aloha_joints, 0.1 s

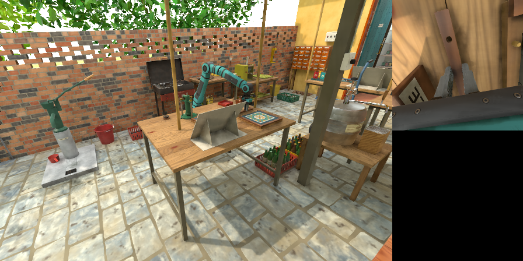R joints 85 19 92 0 70 103, 126 -765 30, 0 1 -100, -14 -99 -1, 19. Base. Camera -1317 -1858 697, 52 72 -45, 79 -61 -5
[1.487, 0.332, 1.598, 0.003, 1.213, 1.790, 0.17, 0.000, 0.000, 0.000]

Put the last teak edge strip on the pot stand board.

[1.494, 0.333, 1.527, 0.002, 1.284, 1.783, 0.09, 0.000, 0.000, 0.000]
